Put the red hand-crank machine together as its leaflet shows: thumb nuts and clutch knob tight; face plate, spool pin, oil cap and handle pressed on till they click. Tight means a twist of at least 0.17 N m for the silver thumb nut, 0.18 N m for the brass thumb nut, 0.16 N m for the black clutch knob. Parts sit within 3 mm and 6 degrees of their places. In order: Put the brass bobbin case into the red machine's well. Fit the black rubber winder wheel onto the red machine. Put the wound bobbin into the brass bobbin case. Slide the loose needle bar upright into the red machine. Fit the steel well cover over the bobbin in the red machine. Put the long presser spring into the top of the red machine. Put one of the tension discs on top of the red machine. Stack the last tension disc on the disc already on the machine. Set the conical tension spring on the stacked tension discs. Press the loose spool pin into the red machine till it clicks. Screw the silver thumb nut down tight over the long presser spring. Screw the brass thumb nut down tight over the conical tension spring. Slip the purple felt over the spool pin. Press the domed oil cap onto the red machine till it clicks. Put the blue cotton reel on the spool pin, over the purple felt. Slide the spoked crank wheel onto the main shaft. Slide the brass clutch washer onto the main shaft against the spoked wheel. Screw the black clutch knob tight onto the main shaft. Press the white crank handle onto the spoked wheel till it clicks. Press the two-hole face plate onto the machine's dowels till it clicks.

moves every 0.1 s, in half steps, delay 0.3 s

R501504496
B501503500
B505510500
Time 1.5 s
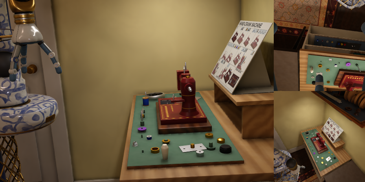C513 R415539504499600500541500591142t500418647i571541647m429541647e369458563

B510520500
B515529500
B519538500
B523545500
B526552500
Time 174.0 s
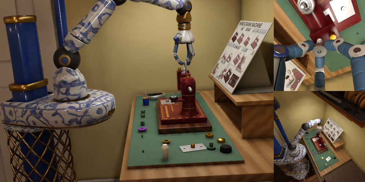C513 R554559630499600499463500593021t500482645i516509645m484510646e482478594

R502502498500610500500m512491493
R501502496500608500500i487494494
R501502496500610500500
R501502496500610500500
R501502496500610500500
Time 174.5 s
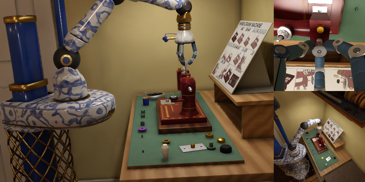C513 R554559630500600499558501581020t500482646i516508645m485509646e480477599

R501502496500608500500
R501502496500608500500
R501504496500608500500
R501504496500610500500
R501502496500610500500i487496494m511491494
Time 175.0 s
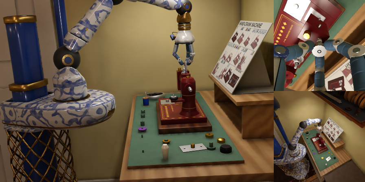C513 R554559630500600499600500494020t500482646i516508645m485509645e478477604

R500502498500608500500
R500504498500608500500
R501504496498608500500e494510543
R501504496498608500500
R501504496500610500500
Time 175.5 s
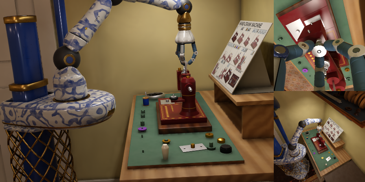C513 R554559630499600499557500418020t500482646i516508645m485509646e477478609

R499504496500610500500
R500504498498608500500
R502504498498608500500
R502504498500608500500
R502504498500580500500
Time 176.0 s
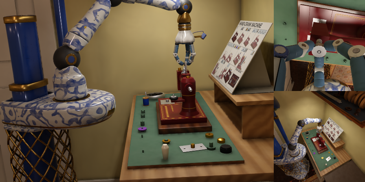C513 R554559630499600499452499412020t500482646i515509645m484509646e476479615

R502504498500538500500i488494494m512491493
hold
hold
Ri489494494
Rt500504498i494497497m506496497
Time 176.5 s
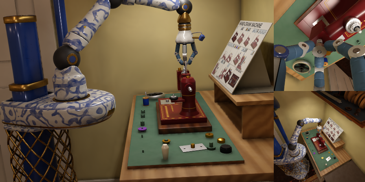C513 R554559630499600499404499471020t500482645i515509645m484509646e475480620

Rt500499500i499500500m500500501
Ri501500500m499500500
Rt500498500i501501500m498501500
Rt500498500i501501500
hold
Rm499500500
R499502496
R499502496500472500500
R501502496500428500500
R501502496500400500500i501500500m499501500
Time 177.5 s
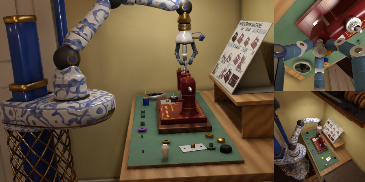C513 R554560630499600499404499471026t500479646i518511646m482510646e475480620

R501502496502392500500t500499500i502501500
R499502496502392500500t500498501
R501502496500390500500m499501501
R502502498500390500500i501500501
R502502498500392500500m499501500
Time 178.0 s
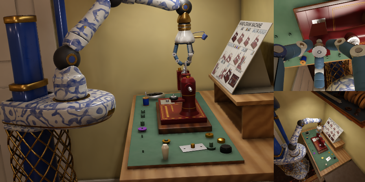C513 R554560630500600499441499420027t500479646i518511646m481511646e475479616

R499502496502392502500
R499502496502392502500
R501502496500392500500
R502502498500390500500
R501502496500392500500
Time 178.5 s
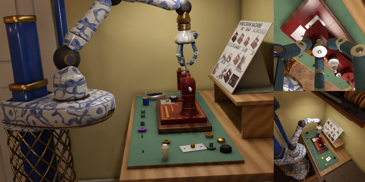C513 R553560630500600499537499407030t500477647i520511647m480512647e476477610

R501502496502392500500
R499502496502392502500
R501502496500392502500
R501504496500392500500
R501504496500392500500
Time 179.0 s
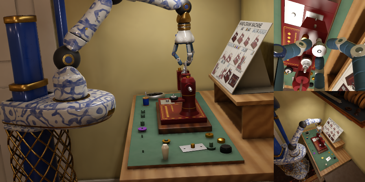C513 R554559630500600499598500481030t500477647i520511647m480512646e478477604

R499502496500392500500e508508503
R502502498500390500500
R500502498500390502500
R501502496500392502500
R501502496502392500500
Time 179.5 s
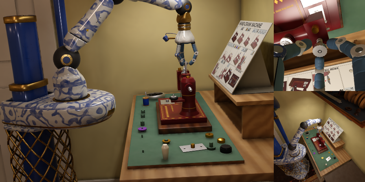C513 R554559630500600499569501572030t500477647i520511647m480512646e479477600

R501502496502392500500
R499502496500390500500
R502504498500390500500
R500504498500420500500
R499502496500464500500
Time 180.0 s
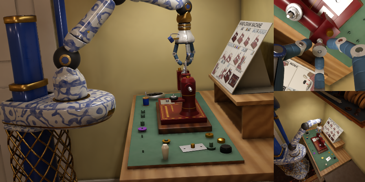C513 R553559630499600500476500597030t500477647i520511647m480512646e481478594

R499502496500492500500
R501502496
Ri499500500
Rt500505500i495497500m504497500
hold
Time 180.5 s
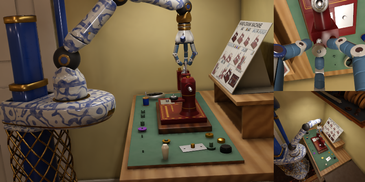C513 R553559630499600499427500568030t500477647i520511647m480512646e482479591

Rt500505500
Rt500502499i496498498m503498499
Rt500510495i486492492m512493493
Rt500516491i478488486m520488487
R501502496500528500500t500516492i479488487m520488488
R502502498500572500500t500518491i476487485m523487486
R502500498500600500500t500519490i474486483m524486484
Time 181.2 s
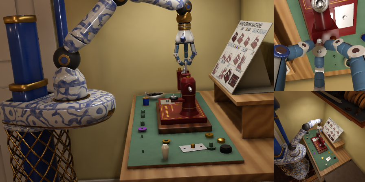C513 R554559630499600499427500569021t500482646i516509646m483509646e483479592

R502500498502608500500i474486482m524486484
R502502498502610500500i473486482
R502502498500612500500
R502500498500610500500i473487482
R502500498500610500500
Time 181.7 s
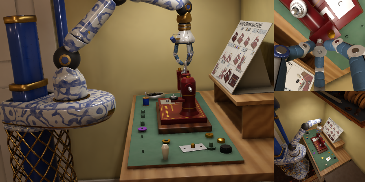C513 R554560630499600499482500598018t500483645i515508646m485509645e481478595

R501502496500610500500
R501502496500610500500
R501502496500610500500
R501502496500610500500
R501502496500610500500
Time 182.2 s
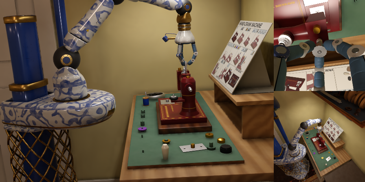C513 R553560630500600500575501566018t500483645i515508646m485509645e479477600

R501502496500610500500
R501502496500610500500
R501502496500612500500
R501502496498612500500
R501502496498610500500
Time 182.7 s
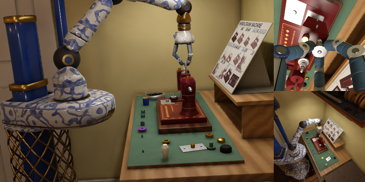C513 R553560630500600500596500472018t500483645i515508646m485509645e478477605

R501502496500594500500e495510539
R501502496500568500500
R501502496500552500500
R501502496500548500500
R501502496500548500500i473488483
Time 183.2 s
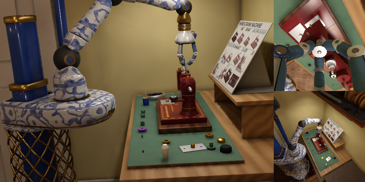C513 R554560630499600499530499405018t500483645i515508646m485509645e477478611

R501502496500546500500
R501502496500546500500
R499502496500546500500i473490483m522483485
R499502496500548500500i472492483m520481485
R499502496500548500500
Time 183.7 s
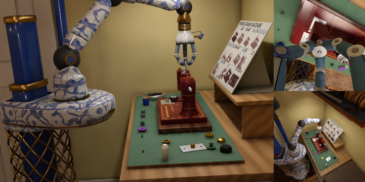C513 R554560630500600499485499401018t500483645i516506646m486511645e476478614

R501502496500548500500i472494484m518480486
R501502496500546502500
R499502496500538502500t500518490i472495484m517479485
R499502496500526500500
R500502498500520500500i471497484m516477485
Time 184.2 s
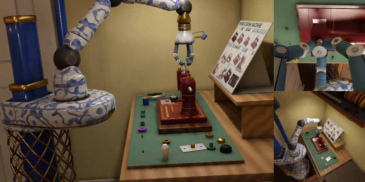C513 R554560630500600499444499417018t500483645i516505646m487512645e475479616

R500502498500518500500
R499502496500494500500
Rt501518490i470498484m515475485
hold
hold
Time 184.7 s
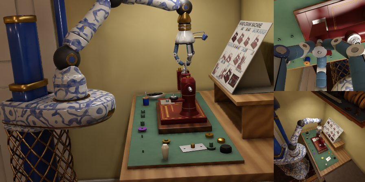C513 R554560630499600499426499433018t500483645i516505646m487513645e475479617

hold
Rt500512495i484494492m513488492
Rt500502499i497499499m502497499
Rt500499500i501500500m499500500
Rt500499500i500501500m498500500
Rt500499500i500502500m498500500
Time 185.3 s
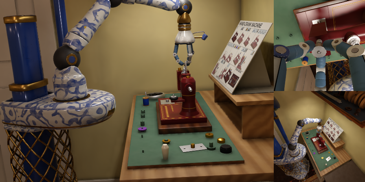C513 R554560630500600499430499429019t500482646i516506646m487512645e475479617

Rt500498500i501502500m497500500
Rt500498499i501502499
Ri501502499
hold
Rt500499500i502502500m499500500
Rt500498501i502502501m498500501
Rm498499501
Ri501502501m498499501
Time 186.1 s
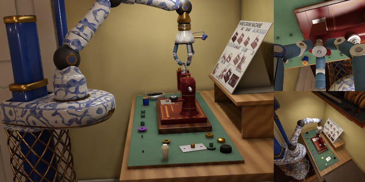C513 R553560630499600499430499429027t500478645i519510646m482513646e475479617

hold
Rm499500500
R501494496t500495500i504503500m495502500
R501472496500494500500
R501452482500478500500m496502500
R503444451500454500500
R507448420502436500500
R510464400500430502500
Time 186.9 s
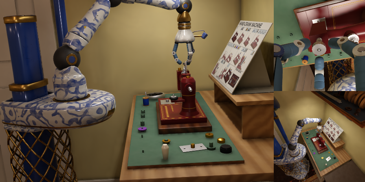C513 R554557630500600499431499428037t500473646i523514647m477513647e475479616

R511478389500432502500
R512488385500432500500
R510492382500432500500
R510498384500432500500
R512504383500432500500
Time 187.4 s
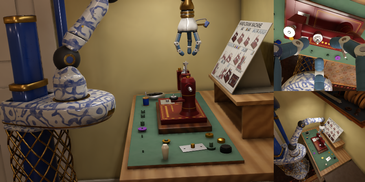C513 R555545610499600499478499402041t500472646i525514647m475514647e475474605

R510512384498432500500
R510520385498432500500
R511528387500434500500
R511536389500434500500
R509544394500436500500
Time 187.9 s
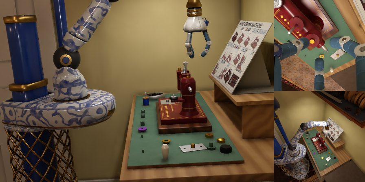C513 R557544580499600499539500408041t500472646i525515647m475514647e478475590

R510556400498440500500
R509572408498446500500
R510586424500456498500
R506600445500468498500
R505606465500480500500
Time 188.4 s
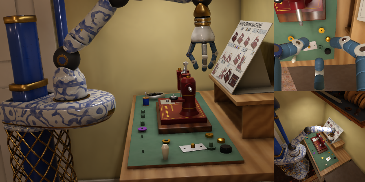C513 R559554551499600499584501446041t500472646i525515647m475514647e484482575

R504612483
R503616494498498498500
R502616498
R502606498
R502590498
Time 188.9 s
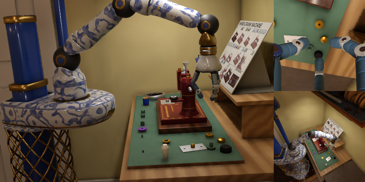C513 R560580539498600500595501470041t500472646i525515647m475514647e491492566

R502562500
R502530500
hold
hold
hold
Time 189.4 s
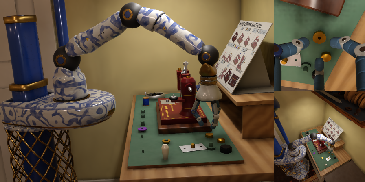C513 R560604539499600499595500470041t500472646i525515647m475514647e496502565

hold
R504504497
hold
hold
hold
R502514500502500500500
